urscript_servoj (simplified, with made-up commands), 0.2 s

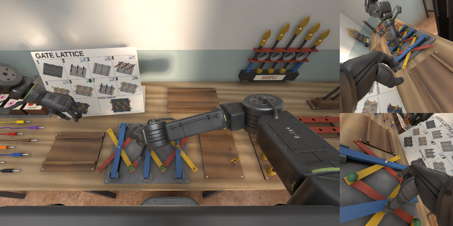R joints 67 13 -102 112 31 -61 59, 357 121 49, 0 1 -100, 59 81 1, 58, tips 9 -12 102, 13 82 106, 5 37 63, -8 34 55, -18 33 50. L joints 98 81 -112 98 127 -69 -85, 413 360 151, 0 1 -100, 0 100 1, 20, tips 13 -23 104, 20 -56 105, 6 -56 105, -8 -34 56, -18 -33 50. Torso joints 737. Base. Head 0 55. Camera 124 -3 597, 57 0 -82, 0 -100 0
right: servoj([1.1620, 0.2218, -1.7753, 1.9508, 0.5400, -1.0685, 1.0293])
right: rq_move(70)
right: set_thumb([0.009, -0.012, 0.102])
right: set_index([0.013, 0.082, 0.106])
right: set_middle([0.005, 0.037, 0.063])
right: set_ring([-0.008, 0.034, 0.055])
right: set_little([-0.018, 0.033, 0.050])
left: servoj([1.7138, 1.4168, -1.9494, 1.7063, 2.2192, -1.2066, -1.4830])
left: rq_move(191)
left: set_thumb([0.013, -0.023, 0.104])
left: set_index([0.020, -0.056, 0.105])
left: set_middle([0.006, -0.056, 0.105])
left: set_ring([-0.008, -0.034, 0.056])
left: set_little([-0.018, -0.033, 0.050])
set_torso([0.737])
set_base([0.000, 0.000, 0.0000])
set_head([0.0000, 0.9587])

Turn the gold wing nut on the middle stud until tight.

right: servoj([1.1643, 0.2593, -1.7733, 2.0002, 0.5296, -1.0851, 1.0404])
right: rq_move(108)
right: set_thumb([0.013, -0.005, 0.105])
right: set_index([0.013, 0.073, 0.105])
left: servoj([1.7147, 1.4186, -1.9490, 1.7088, 2.2181, -1.2068, -1.4817])
left: set_little([-0.017, -0.033, 0.050])
set_base([0.000, 0.000, 0.0009])
